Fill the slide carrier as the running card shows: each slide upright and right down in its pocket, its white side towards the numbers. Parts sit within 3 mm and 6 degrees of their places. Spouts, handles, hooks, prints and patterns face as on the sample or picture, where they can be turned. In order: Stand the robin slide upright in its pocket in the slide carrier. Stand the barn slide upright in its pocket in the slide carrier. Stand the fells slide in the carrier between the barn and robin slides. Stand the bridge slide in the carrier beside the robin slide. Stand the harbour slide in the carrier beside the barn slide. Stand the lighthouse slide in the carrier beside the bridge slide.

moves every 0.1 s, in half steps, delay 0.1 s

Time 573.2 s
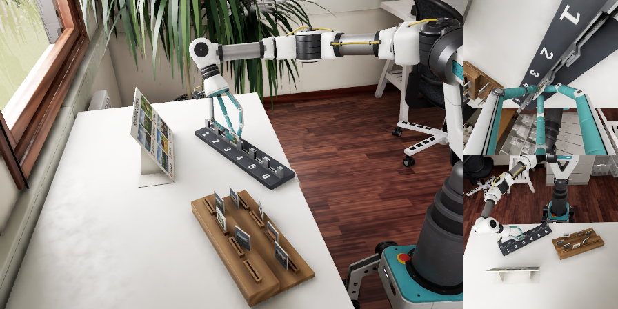C535 R497671528532583454577505563015t500485699i511507699m488506699e563613571

Rt500501500
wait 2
R502490498t500497500i503501500m497502500
R502480496t500495500i504502500m496503500
R502462494
R503446488500502500500
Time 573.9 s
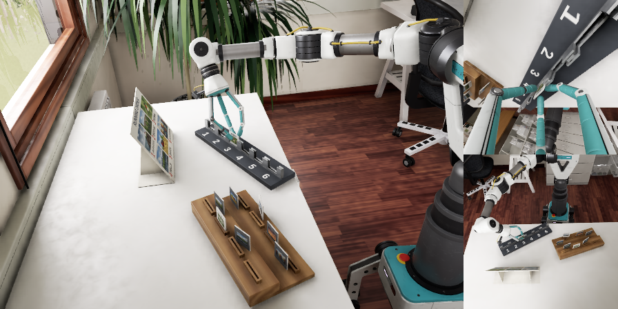C535 R497670528532583454577505563021t500483700i515508700m485508700e563613571

R503440474500504500500i501501500
R505444454498506498500
R504460426498508496500
R503476402498510496500
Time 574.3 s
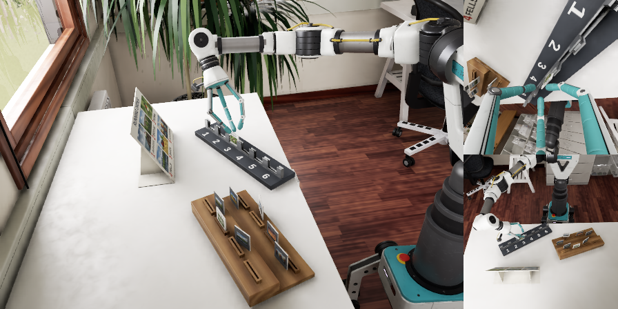C535 R497662525531583453578505562026t500481700i517510700m484510700e563610571

R503488382498510496500
R503494370498510496500
R504496362498510496500e474512456
R504498360498512496500e475510453
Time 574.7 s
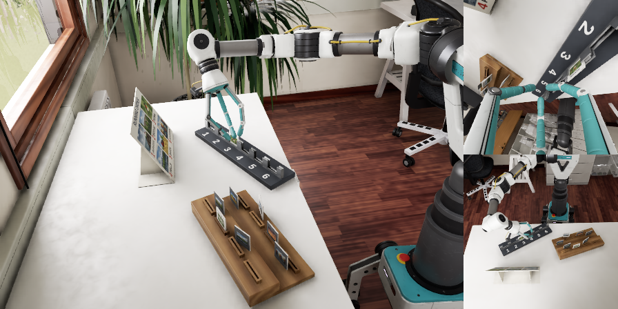C535 R497659507531582451582504557026t500481700i517510700m484510700e560611567

R504498362498512496500
R504498362498512496500
R504504364496512496500
R503512368496512496500
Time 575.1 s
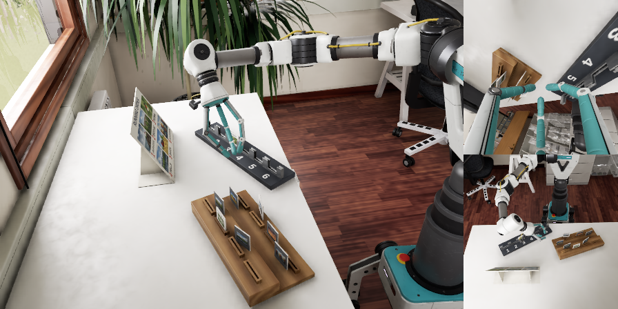C535 R497659484530580448585502552026t500481700i517510700m484510700e556613559

R502520384496512496500
R503522402498510496500
R502520430498508498500
R503514452
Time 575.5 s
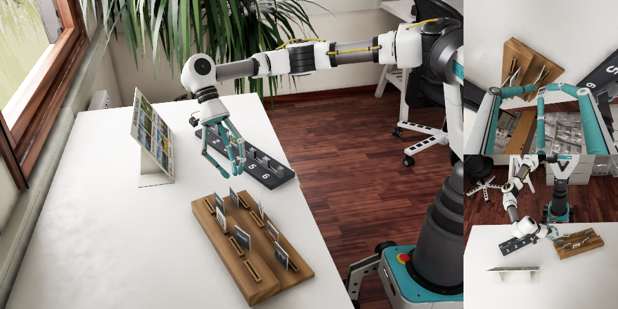C535 R497662464528579445589500546026t500481700i517510700m484510700e553616549

R503506474500504500500
hold
hold
hold
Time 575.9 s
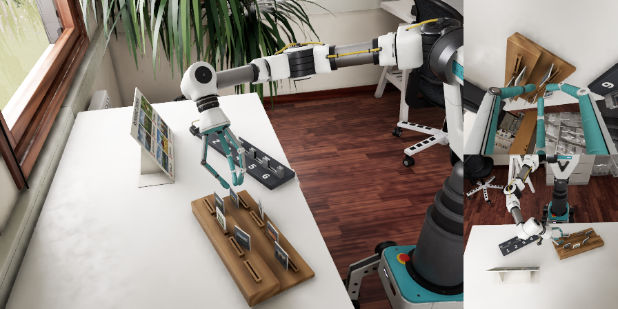C535 R497664458527578444590500544026t500481700i517510700m484510700e552617546

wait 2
R502506500
R504512500
R504524502500502500500
R502530500
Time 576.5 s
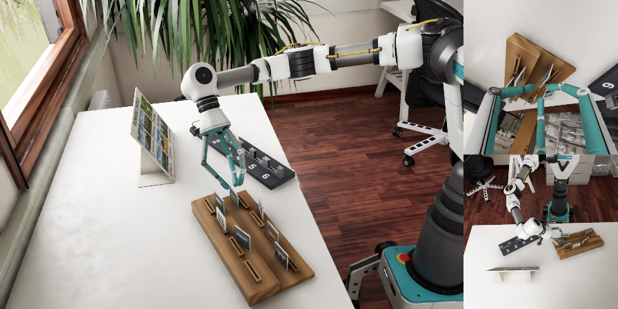C535 R497665458527578444590500544026t500481700i517510700m484510700e552618546

R502534500
R502532498
R502526498
R502518498
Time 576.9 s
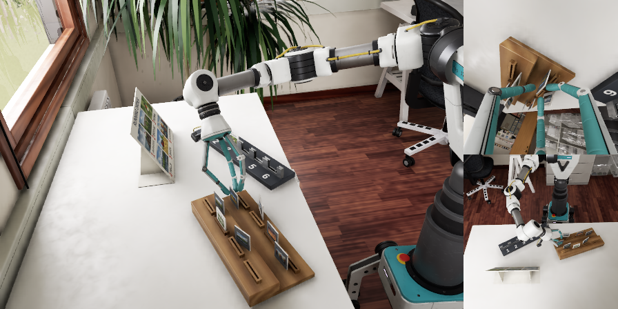C535 R497670458527578444590500543026t500481700i517510700m484510700e553620547

hold
hold
hold
hold
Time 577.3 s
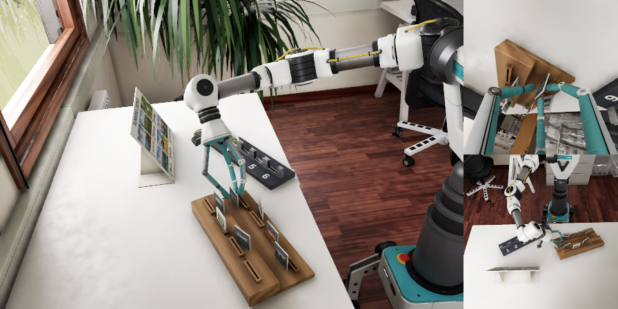C535 R497673458527578444590500543026t500481700i517510700m484510700e553622546

Rt500505500i495497500m504497500
hold
Rt500505500i495497500m504497500
Rt500505500i495497500m505498500
R502498498t500505500i495497500m505498500
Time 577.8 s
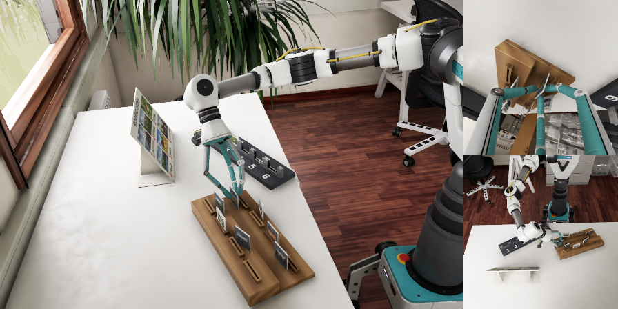C535 R497673458527578444590500543015t500486700i512507700m488507700e553622546

Rt500505500i495497500m505498500
Rt500505500i495497500m504497500
Rt500501500i495497500m504497500
Ri499499500m505497500
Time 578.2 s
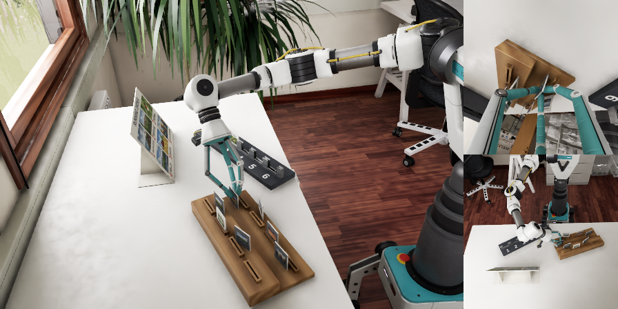C535 R497673458527578444590500543004t500491700i507504700m493505700e553622546

Rt500503499i497498498m502498499
Rt500509497i492495496m506496497
Rt500514495i486491493m511493494
Rt500515494i484489492m515491492
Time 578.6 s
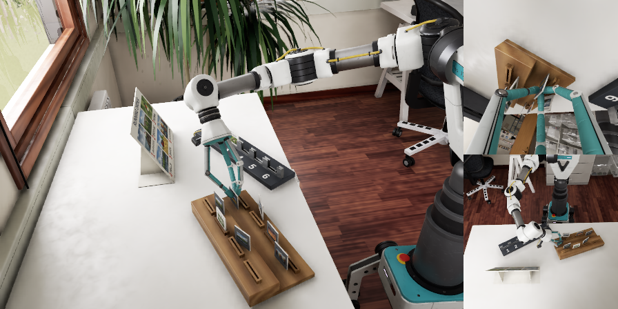C535 R497673458527578444590500543001t500492700i505504700m495504700e553622546

Rm514490493
Rt500513495i485489493
Rm513490494
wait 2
R504490500500496506500
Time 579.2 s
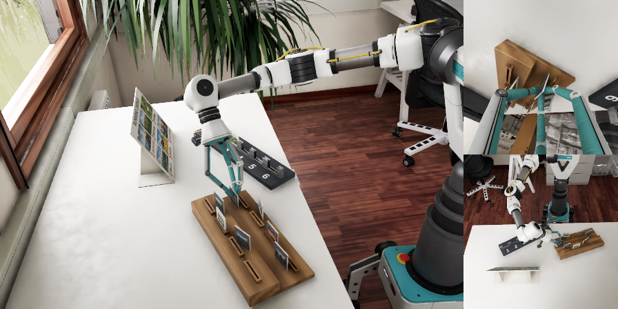C535 R497673458527578444590500543000t500493699i504503699m496504699e553622546

R506478502497492510500
R508458506495486522500
R510442509492480530500
R511430513492476536500
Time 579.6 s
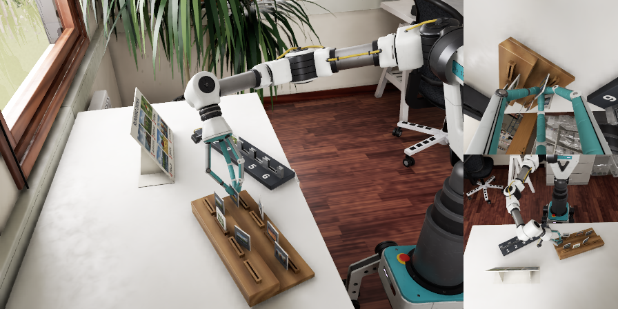C535 R497670459525579444588505547000t500493699i504503699m496504699e553621548

R513430515494472540500i486488493
R513442517496470540500
R515458517496470542500
R515476519498470540500
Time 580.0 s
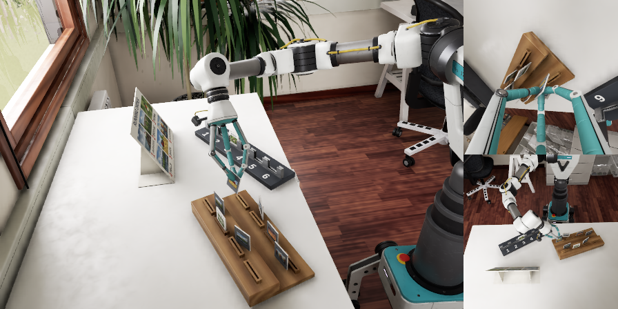C535 R498660461516581444577525558000t500493699i504503699m496504699e556617556

R515488519500470540500m512489493
R515494519502468540500
R515496517504468540500
R515496517506468540500
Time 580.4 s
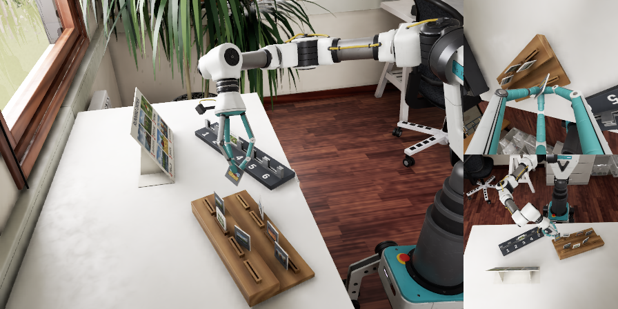C535 R499657465506584446558541570000t500492699i504503699m495503699e559616563

R515496517508468538500
R513498517510468539500
R513498517512468537500i487488493
R515498517514468537500
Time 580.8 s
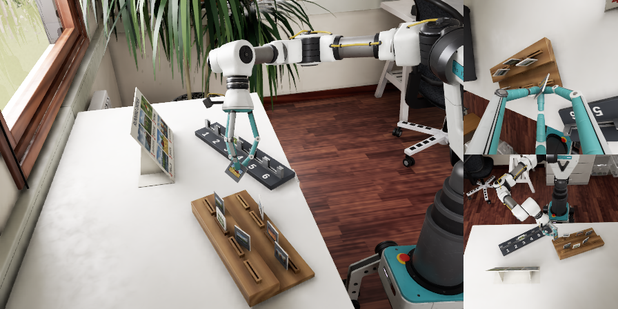C535 R501657468497586449533549581000t500492699i504503699m495503699e562615568

R515496517516468537500
R515496517518468535500
R513496517518466533500
R513498517520466531500
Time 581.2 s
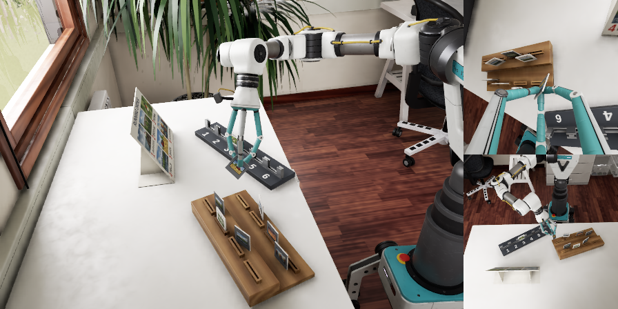C535 R502657472487588455507546588000t500492699i504503699m496503699e565613573

R513498517520466531500
R515496515522466529500
R515496515524464529500
R513498515527464528500
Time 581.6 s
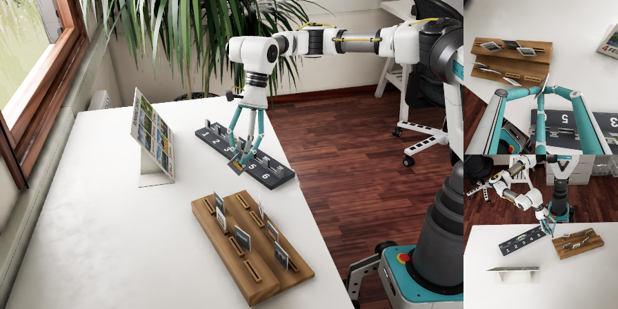C535 R504657475479590462482535592000t500492699i504503699m496503699e566611575

R513498517529464526500i487487493m511490494
R513496515529464524500
R513496515529466522500
R513498515531466520500
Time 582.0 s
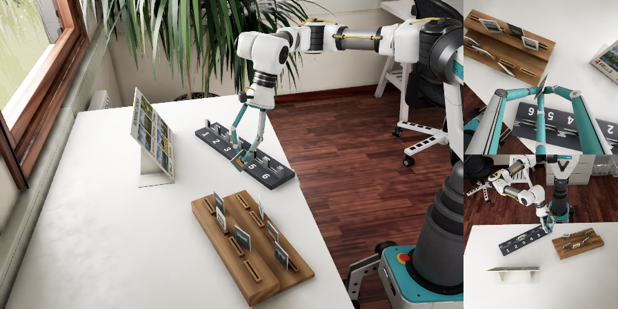C535 R505657479472591471459516590000t500492699i505503699m495503699e566608576

R513498515531464518500
R513498515533464516500
R513498515533464516500
R511496515533464514500
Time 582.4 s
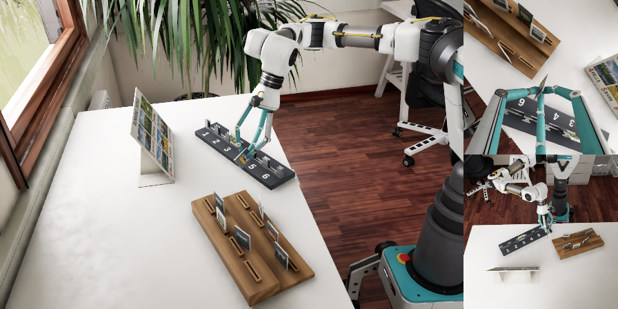C535 R507657483466592482439493579000t500492699i505503699m495503699e565604576

R513496515533464512500
R511496515535464510500
R513498515536464508500
R511498515536462506500
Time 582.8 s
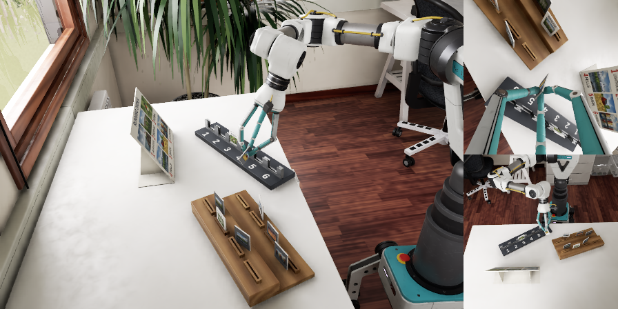C535 R508657486462592491427476564000t500492699i505503699m495503699e564601575

R511498515536462502500i488487494m510489495
R511498515536462500500
R511496515536464500500e491474489
R511498515536464498500e491474489
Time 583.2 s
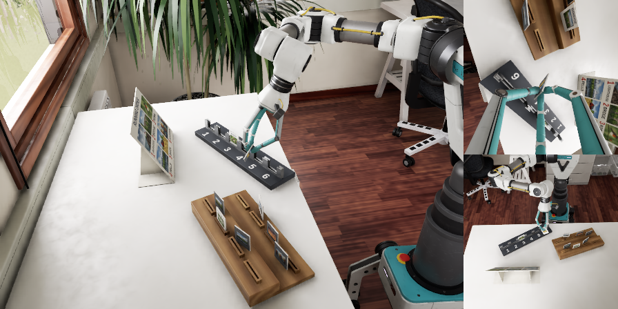C535 R509657489461592502416464540000t500492699i504502699m495503699e562597572

R511496515534464496500
R511498515534464494500
R511498515535464492500
R511498515535464492500
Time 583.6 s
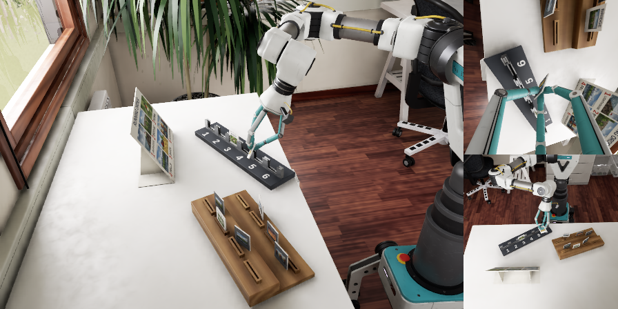C535 R511657493461591512410460514000t500492699i504502699m495502699e560593569

R509498515535464490500
R509498515533464488500
R509498517533464486500
R511498515531462484500
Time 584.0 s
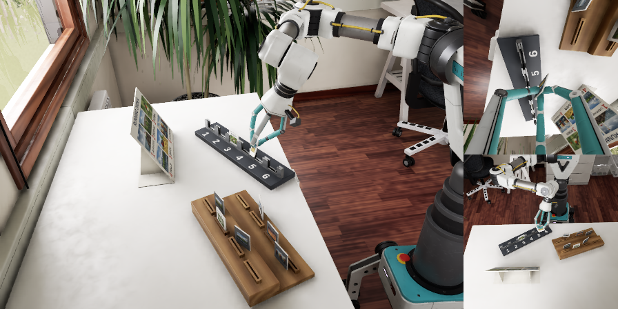C535 R512657496462590522407464487000t500492699i504502699m495502699e559590566

R511498515531462482500
R509498515531464480500e493478484
R509502515529464480500e495462482
R507508512527464477500e495462482
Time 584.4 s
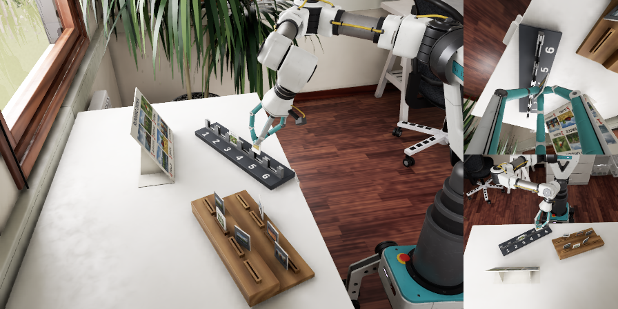C535 R514657499466589530410478462000t500492699i504502699m495502699e557587564

R505510510525466479500e495464480
R506510506519474483500e497472486
R504508502515482487500e497476486
R504502500508490492500e500482496
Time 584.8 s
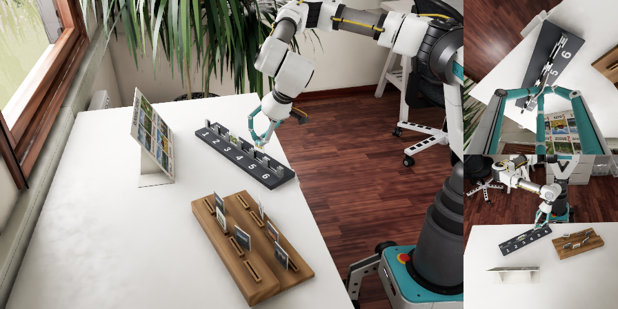C535 R515659502470588537418496443000t500492699i504502699m495502699e556581560

R502500500
Ri489487494m509490495
hold
hold
